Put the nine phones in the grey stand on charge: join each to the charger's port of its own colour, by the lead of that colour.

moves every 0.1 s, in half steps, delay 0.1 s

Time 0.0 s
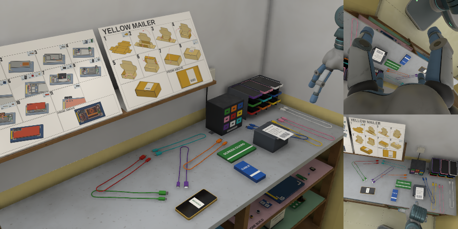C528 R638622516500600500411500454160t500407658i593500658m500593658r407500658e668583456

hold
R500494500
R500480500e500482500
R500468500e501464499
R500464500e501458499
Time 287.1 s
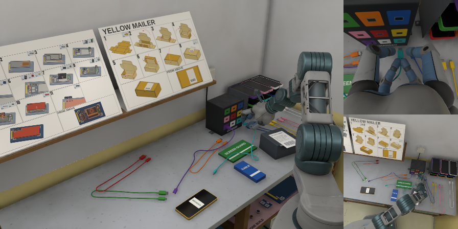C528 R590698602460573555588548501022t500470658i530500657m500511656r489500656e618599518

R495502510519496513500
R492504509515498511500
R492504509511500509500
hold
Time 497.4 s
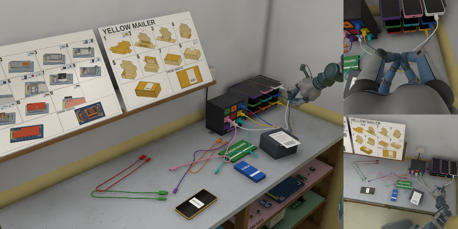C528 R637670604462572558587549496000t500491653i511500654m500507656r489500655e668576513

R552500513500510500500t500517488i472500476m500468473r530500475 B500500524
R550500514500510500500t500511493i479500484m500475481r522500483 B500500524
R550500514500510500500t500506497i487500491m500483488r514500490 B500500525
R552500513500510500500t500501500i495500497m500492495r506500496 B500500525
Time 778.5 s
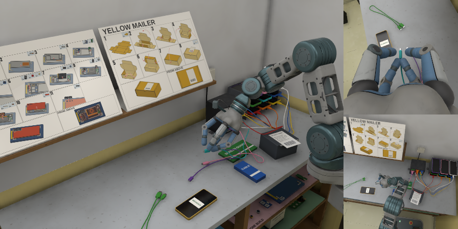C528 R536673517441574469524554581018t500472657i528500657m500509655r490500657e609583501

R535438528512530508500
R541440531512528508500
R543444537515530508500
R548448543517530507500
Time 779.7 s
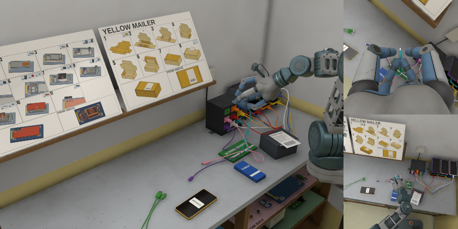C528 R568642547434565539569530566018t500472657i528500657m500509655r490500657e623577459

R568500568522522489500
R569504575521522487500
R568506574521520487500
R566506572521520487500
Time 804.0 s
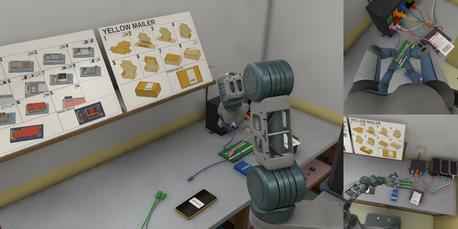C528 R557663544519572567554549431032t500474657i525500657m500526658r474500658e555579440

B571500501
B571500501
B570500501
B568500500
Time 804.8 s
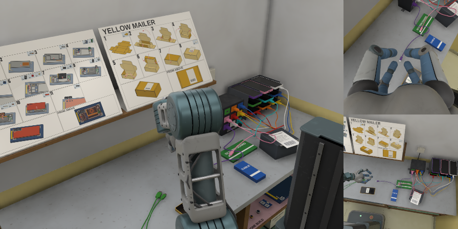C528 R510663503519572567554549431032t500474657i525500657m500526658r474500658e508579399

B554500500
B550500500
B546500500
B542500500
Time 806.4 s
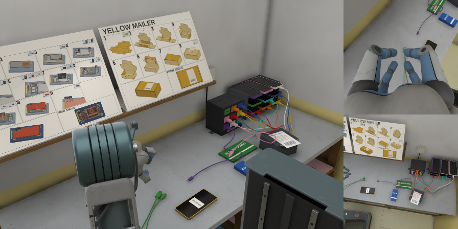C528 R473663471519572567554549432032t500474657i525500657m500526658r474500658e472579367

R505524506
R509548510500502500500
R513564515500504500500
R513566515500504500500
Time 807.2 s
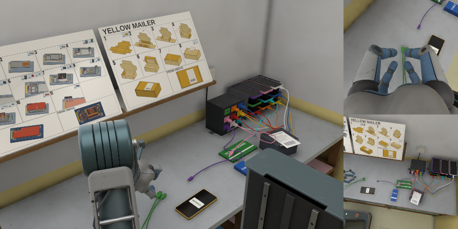C528 R478685476522572566552549429032t500474657i525500657m500526658r474500658e470586381

R512560513
R511546512500502500500
R507530507500502500500
R503518503
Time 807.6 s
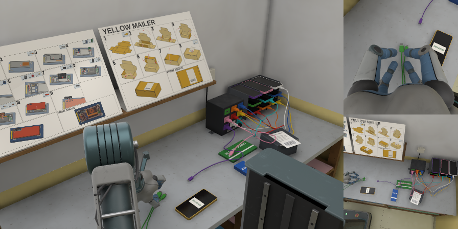C528 R480696479523572565550549428032t500474657i525500657m500526658r474500658e469593391

hold
hold
R500500500
hold
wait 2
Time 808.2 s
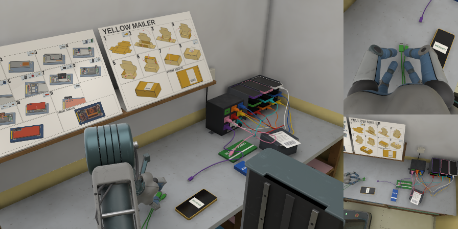C528 R481698479523572565549549428032t500474657i525500657m500526658r474500658e469594393

R505514517501500499500t500505500i495500500m500495500r506500500
R508528533
R511532536501502499500t500505500m500495500r506500500
R508526530t500505500i495500500m500495500r505500500
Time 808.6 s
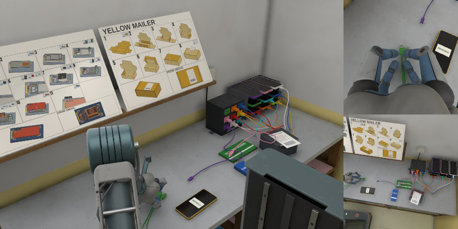C528 R482702484524571566549549428023t500479657i521500657m500522658r479500658e469599398

R505524517t500504498i494500497m500493497r507500497
R504522510t500515492i477500488m500477487r523500487
R501516504t500505498i492500497m500492496r509500496
R500510500t500512494i482500490m500482490r519500489
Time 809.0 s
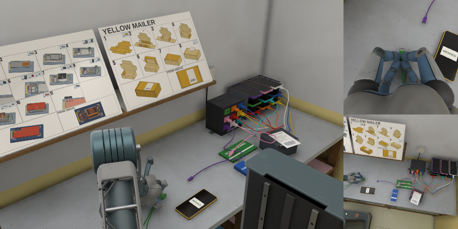C528 R483707487524571566549549428004t500488654i510500653m500511653r490500653e469603403

R504506499t500505498i492500496m500491496r509500495
R507502499t500494503i507500504m500508504r493500504
R508500501501500499500t500496502i504500502m500504502r496500502
R507502502
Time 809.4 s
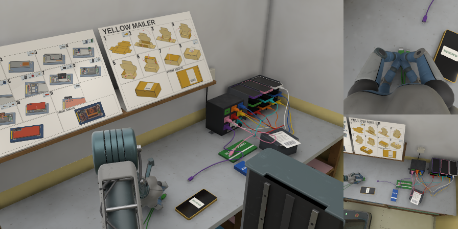C528 R484708487524571566549550429008t500486655i512500655m500513655r488500655e469603403

R504502504m500499500r501500500
R502502506t500506497i490500495m500489495r511500495
R500502506t500512493i481500489m500481489r519500489
R498502504
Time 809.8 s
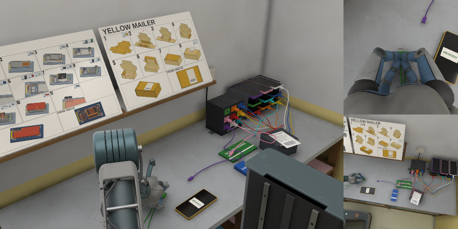C528 R485708488525571566550550429006t500487655i511500654m500512654r490500655e469604404

R500502503t500495503i507500504m500506503r492500503
Ri508500504
hold
Rm500505503
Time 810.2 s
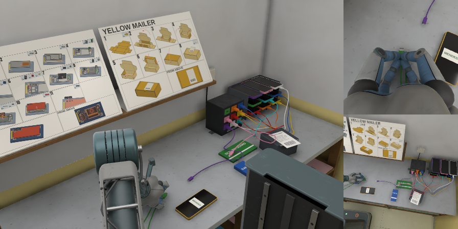C528 R484708489525570567550550429010t500484657i514500656m500513655r486500656e469604404

Rm500506503
Rm500506503
Rm500507503r497500501
R501504499m500508503r497500502
Rm500509504r496500502
R501506499m500509504
Rm500508503
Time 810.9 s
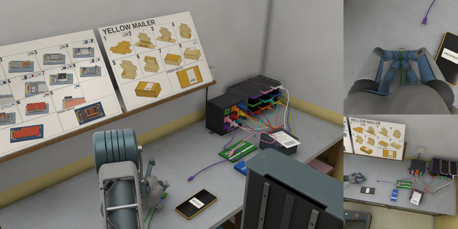C528 R484708489524570567550550429013t500483657i517500657m500516657r485500657e469604404

Rr495500502
hold
Rm500509504r495500503
Rr494500503
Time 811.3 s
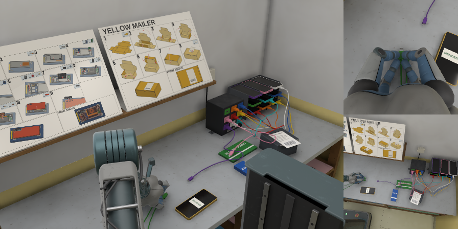C528 R484708489524570567550550429014t500483657i517500657m500516657r485500657e469604404

hold
Rm500509504
Rt500488500i510500499m500487496r512500496
Rt500486501m500485495r515500494
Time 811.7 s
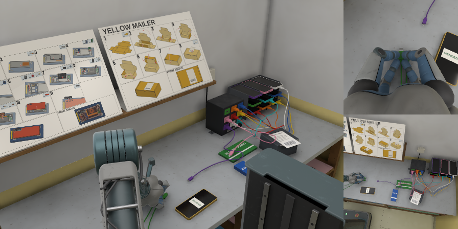C528 R484708488525570567550550429015t500481657i518500657m500515657r485500657e469604404

Rt500489500i511500500
Rt500495500i508500501m500491496
Rr509500496
hold
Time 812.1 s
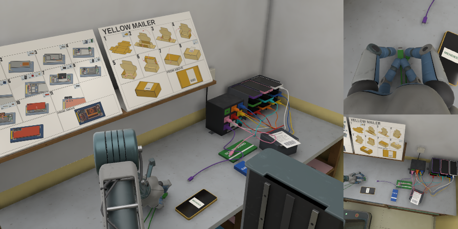C528 R485709488525570567550550429022t500470657i529500657m500511657r489500656e469604404

hold
Rm500492496
Rr508500496
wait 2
Rm500484490r516500490
hold
Rr516500490
hold
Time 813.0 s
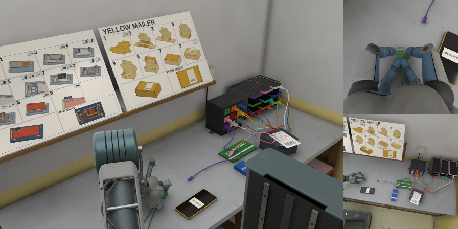C528 R485709488525570567550550429022t500469657i530500658m500510656r490500656e469604404

Rr515500491
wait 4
R500496500
R500492500
R500488500
R500488500
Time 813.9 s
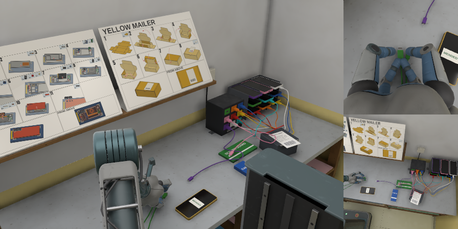C528 R484708488525571567550550429022t500469657i530500658m500510656r490500656e469604404

R500490500
R500492500
hold
hold
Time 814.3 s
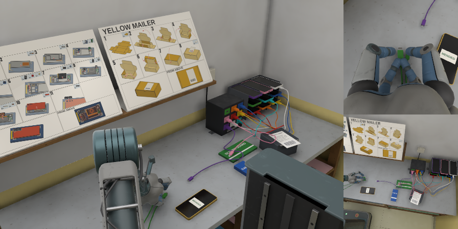C528 R484706488525571567550550429022t500469657i530500658m500510656r490500656e470602403

hold
R502478496500496500500
R503454492500494500500
R507436486500490500500
R508426485500486500500
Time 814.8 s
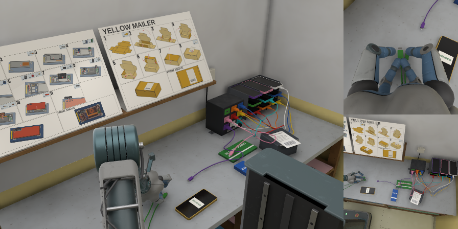C528 R485701488523570567551550430022t500469657i530500658m500510656r490500656e471599400

R512418484499484501500
R515412481499482501500
R515412481500482500500
R515412481500482500500
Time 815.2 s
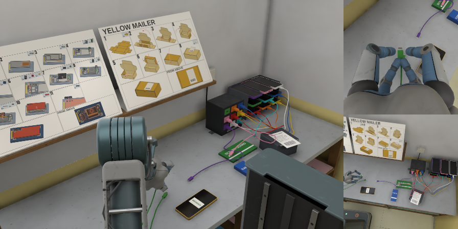C528 R487684484515571569559550436022t500469657i530500658m500511656r490500656e477587388

R515416484500482500500
R515424484500484500500
R511442488499488501500
R507462493499492501500
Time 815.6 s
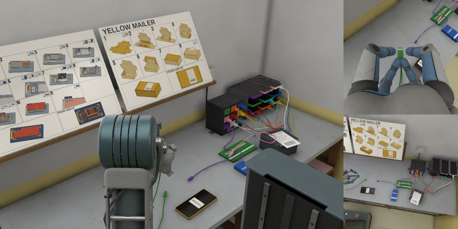C528 R490666480506570571567550445022t500469657i530500658m500511656r490500656e482579375

R506480498
hold
hold
hold
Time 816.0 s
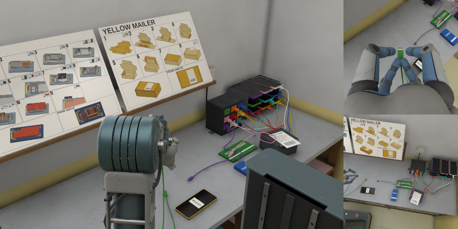C528 R491661479503571571568550447022t500469657i530500658m500511656r490500656e483578371

hold
hold
B498500500
B492500500
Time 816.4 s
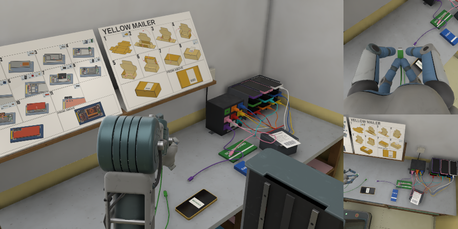C528 R490661479503571571568550447022t500469657i530500658m500511656r490500656e483578371

B484500500
B476500500
B468500500
B461500500
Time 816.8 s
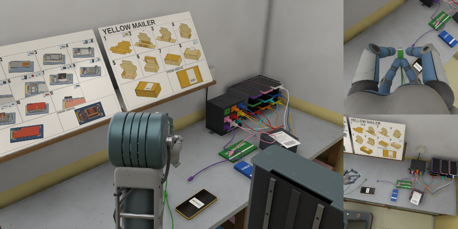C528 R495661483503571571568550447022t500469657i530500658m500511656r490500656e488578376

B455500499
B450500499
B445500499
B440500500
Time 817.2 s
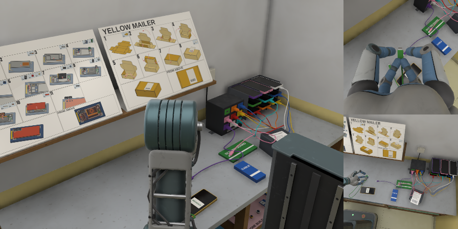C528 R510661496504571571568550447022t500469657i530500658m500511656r490500656e502578389

B436500500
B434500500
B432500499
B431500499
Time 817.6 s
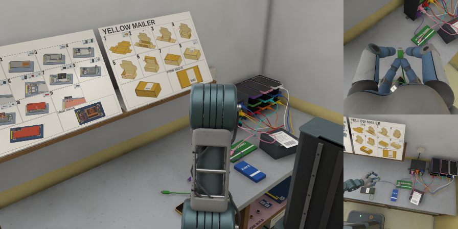C528 R532661515504571571568550447022t500469657i530500658m500511656r490500656e524578407

B432500499
B433500500
B435500500
B438500500
